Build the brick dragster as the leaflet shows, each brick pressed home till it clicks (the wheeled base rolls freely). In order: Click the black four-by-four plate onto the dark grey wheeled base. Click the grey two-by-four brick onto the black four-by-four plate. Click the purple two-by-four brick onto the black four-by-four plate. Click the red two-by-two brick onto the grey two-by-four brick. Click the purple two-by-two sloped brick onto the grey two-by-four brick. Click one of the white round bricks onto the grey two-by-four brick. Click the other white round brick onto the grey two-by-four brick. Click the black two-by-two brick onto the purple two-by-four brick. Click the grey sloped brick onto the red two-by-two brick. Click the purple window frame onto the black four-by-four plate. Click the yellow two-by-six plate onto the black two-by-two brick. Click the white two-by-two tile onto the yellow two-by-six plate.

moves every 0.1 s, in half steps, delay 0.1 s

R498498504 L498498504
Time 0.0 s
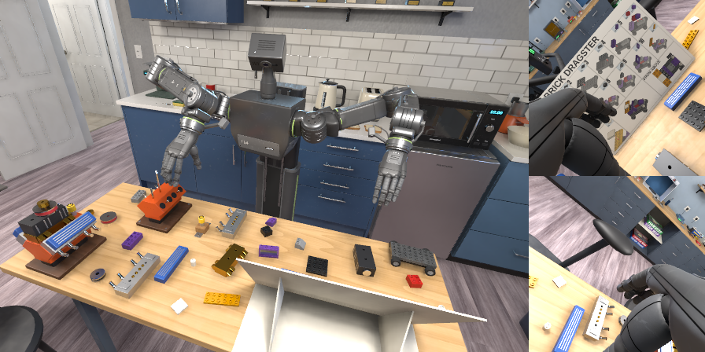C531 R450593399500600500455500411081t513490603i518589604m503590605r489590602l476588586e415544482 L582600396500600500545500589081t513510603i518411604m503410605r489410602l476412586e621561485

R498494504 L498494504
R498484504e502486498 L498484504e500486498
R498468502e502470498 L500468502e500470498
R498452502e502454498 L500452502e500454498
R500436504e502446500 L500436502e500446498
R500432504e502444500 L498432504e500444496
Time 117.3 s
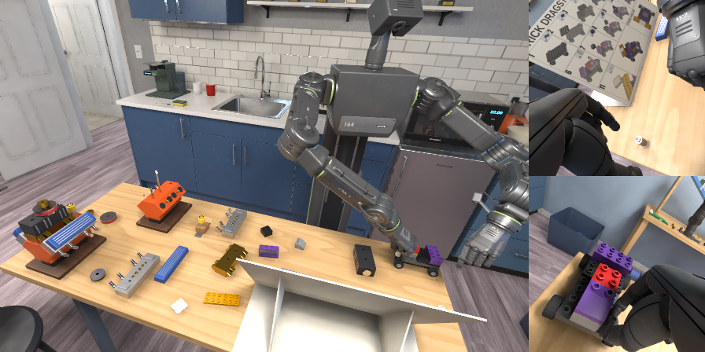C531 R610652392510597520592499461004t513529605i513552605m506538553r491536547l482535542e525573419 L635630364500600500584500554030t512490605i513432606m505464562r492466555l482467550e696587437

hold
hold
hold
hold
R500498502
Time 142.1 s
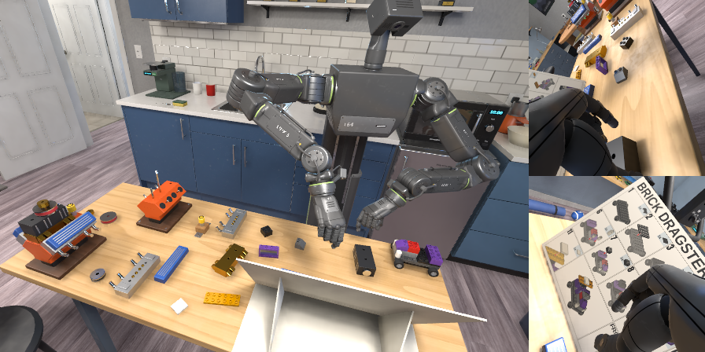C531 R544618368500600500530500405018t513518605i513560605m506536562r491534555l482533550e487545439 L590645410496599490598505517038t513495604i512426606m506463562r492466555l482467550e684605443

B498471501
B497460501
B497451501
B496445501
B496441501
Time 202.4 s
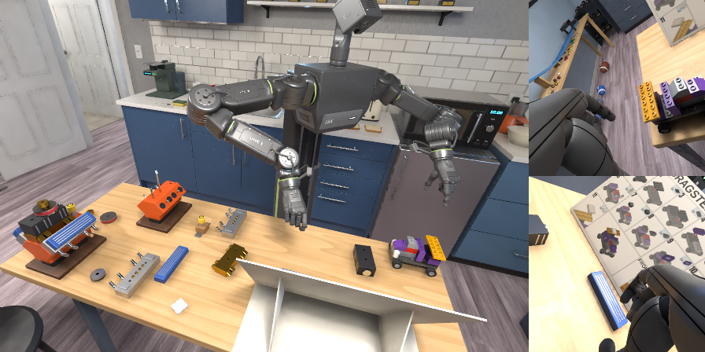C531 R524637398504600499518498402028t513511591i513567592m505536562r492534556l482533550e455556442 L643618421500600500486500599054t513506604i513416605m505464562r492466555l482467550e684582505

R356534421502548502500e483494535 Le500500500
R359534416500548504500
R361536414500548504500
R363536414500548504500
R363536414500548502500
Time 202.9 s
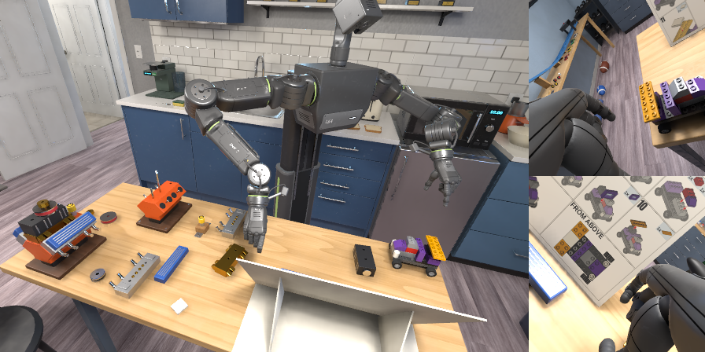C531 R496644382502600500487500401028t513511591i513567592m505536562r492534556l482533550e453555446 L643618421500600500486500599054t513506604i513416605m505464562r492466555l482467550e684582505

R363536412500548502500
R363536412500548502500
R365536412500546504500
R365534414500546504500
R369534414500546504500
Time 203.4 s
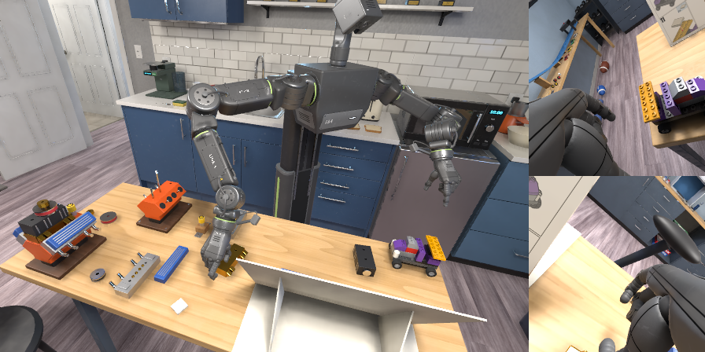C531 R470652365502600501457501410028t513511591i513567592m505536562r492534556l482533550e457558439 L643618421500600500486500599054t513506604i513416605m505464562r492466555l482467550e684582505

R380532423498542504500
R399530432498538504500e557532427
R424524450498528504500
R447518462498520502500
R470510476
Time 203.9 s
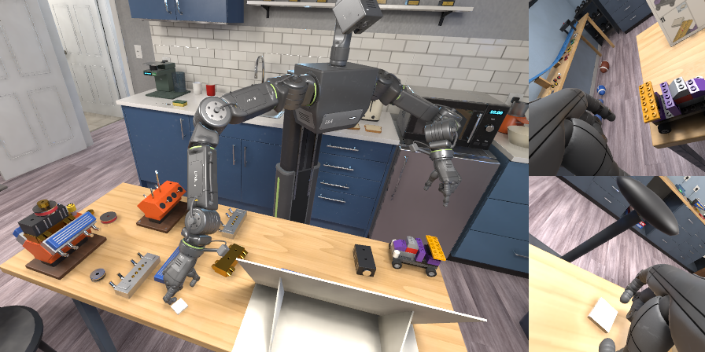C531 R450658353501600501437501422028t513511591i513567592m505536562r492534556l482533550e465563427 L643618421500600500486500599054t513506604i513416605m505464562r492466555l482467550e684582506

hold
hold
hold
hold
hold
hold
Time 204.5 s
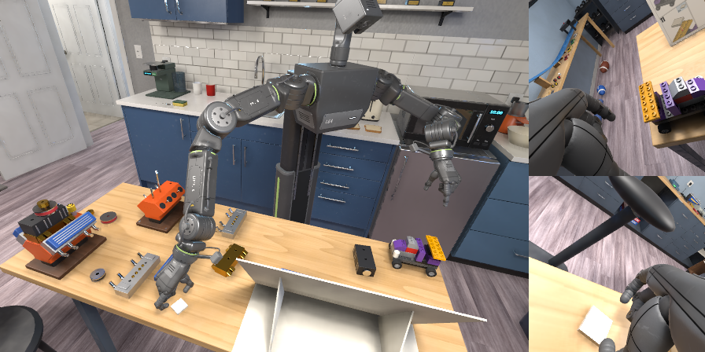C531 R448659351500600500435500424028t513511591i513567592m505536562r492534556l482533550e468565425 L643618421500600500486500599054t513506604i513416605m505464562r492466555l482467550e684582506

R504510502
R506522502
R506532502
R504534502
R504528502
R502520502
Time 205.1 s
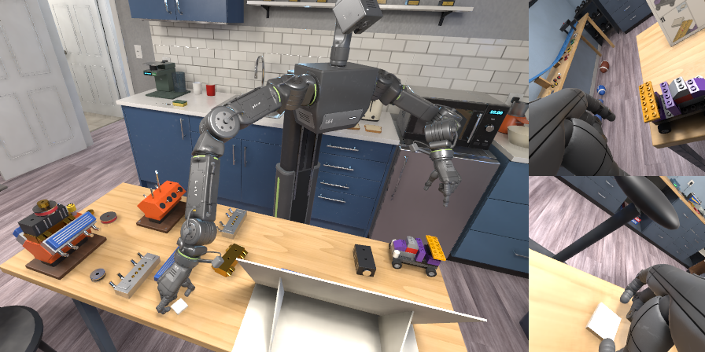C531 R449664350500600500435500424028t513511591i513567592m505536562r492534556l482533550e471568423 L643618421500600500486500599054t513506604i513416605m505464562r492466555l482467550e684582505

R502512502
hold
hold
hold
hold
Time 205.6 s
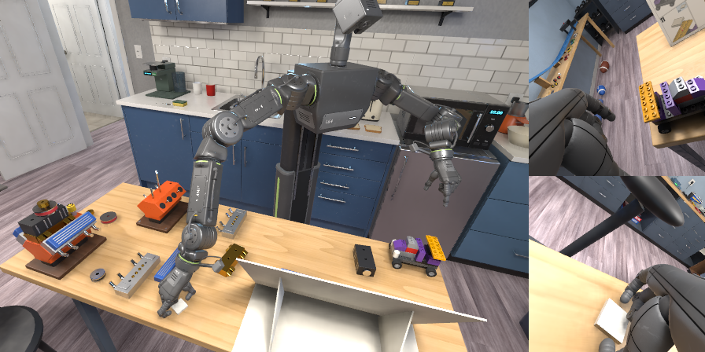C531 R449666350500600500435500424028t513511591i513567592m505536562r492534556l482533550e472570422 L643618421500600500486500599054t513506604i513416605m505464562r492466555l482467550e684582506

Rt501506500i501495500
hold
Ri500495500
Ri500495500
Ri500495500
Ri501495500
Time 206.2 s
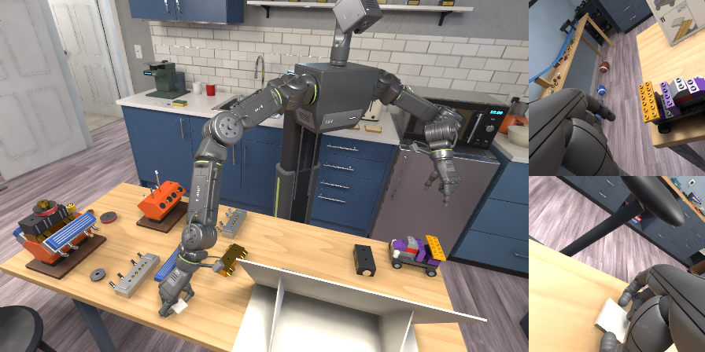C531 R449666350500600500435500424019t514517591i514561592m505536562r492534556l482533550e472570422 L643618421500600500486500599054t513506604i513416605m505464562r492466555l482467550e684582506

Rt500502500i501495500
Rt499500499i500498499
R502500504t500503499i500496498m500500498r500500498l500500498
Rt501506498i501494497m500500497l501500498
Rt501504499i501496499r500500497
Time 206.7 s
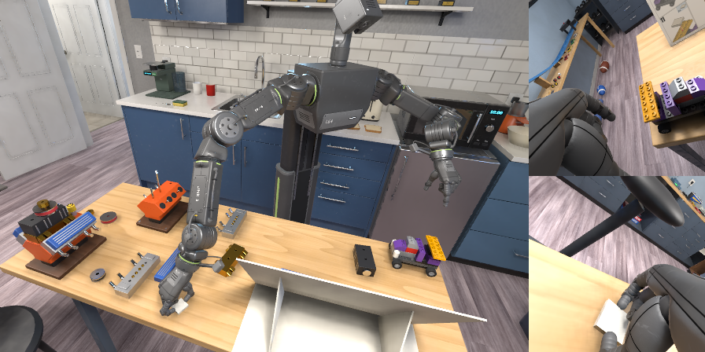C531 R449666350500600500435500424017t514518590i514557591m505536561r492534554l482533549e472570422 L643618421500600500486500599054t513506604i513416605m505464562r492466555l482467550e684582505

Rm500500497l501500498
R500500502t500504499i501494498m500500497r500500498
Rr500500498l500500498
Rt500505498m500500497r500500498l500500498
hold
Rm500500497r500500498l500500498
hold
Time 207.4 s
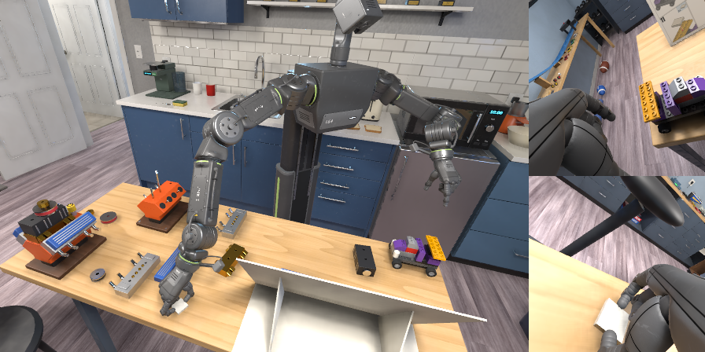C531 R449666350500600500435500424016t514519591i515558592m506536555r492533550l482533545e472570422 L643618421500600500486500599054t513506604i513416605m505464562r492466555l482467550e684582505

hold
R502492504m500501499r500501498l500501499
R506482506500498502500
R521468516500494502500
R540458531500486500500
R570450549500476500500t500504498i501493497m500501499r500501499l500501499
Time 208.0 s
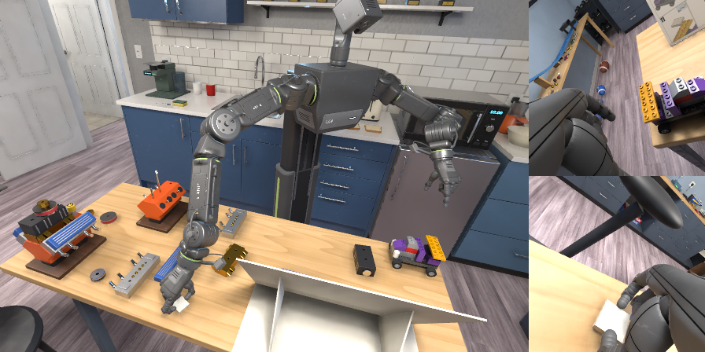C531 R451663352499600501437500422017t514519591i514558592m506537553r492534548l482534544e468566424 L643618421500600500486500599054t513506604i513416605m505464562r492466555l482467550e684582505

R595446565500468498500
R616446577498460500500
R629448584498456498500
R635450590498454498500
R637452592500452498500
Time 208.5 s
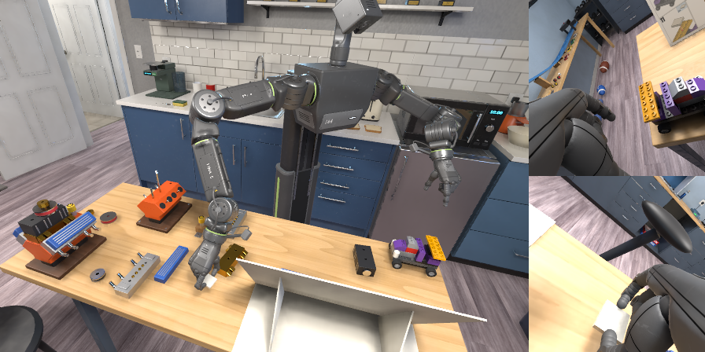C531 R472653366499600500458499409017t514519591i515558592m505538552r492535547l482535543e458558437 L643618421500600500486500599054t513506604i513416605m505464562r492466555l482467550e684582505

R638452594500452498500
R638454594502452498500
R640454594502452498500
R640456594502452500500e493496519
R638454596500452500500e497502508
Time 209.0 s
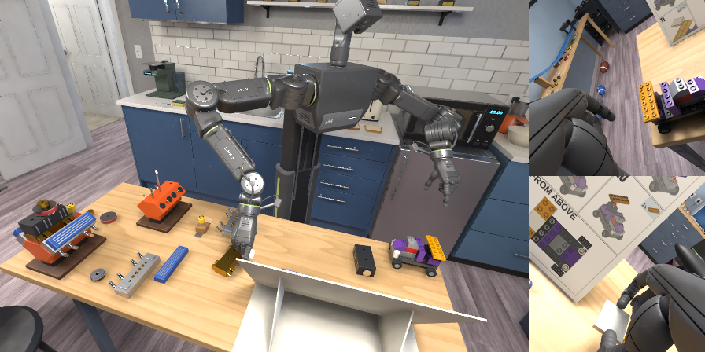C531 R498645383499600500488499401017t514519591i515558592m505538552r492535547l482535543e454555444 L643618421500600500486500599054t513506604i513416605m505464562r492466555l482467550e684582505

R638456594500452498500e504506498
R639456592502452498500
R645458585502452498500
R650464575502452500500
R655470560502452500500
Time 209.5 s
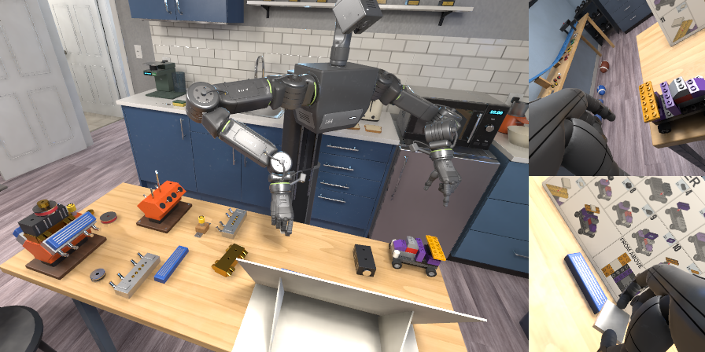C531 R525637399500600499519499402017t514519591i515558592m505538552r492535547l482535543e456557440 L643618421500600500486500599054t513506604i513416605m505464562r492466555l482467550e684582505

R661476540500452500500
R664482524500452500500e597528382
R667488505500452498500e615524383
R666492491500452498500e626514390
R667494483500454498500
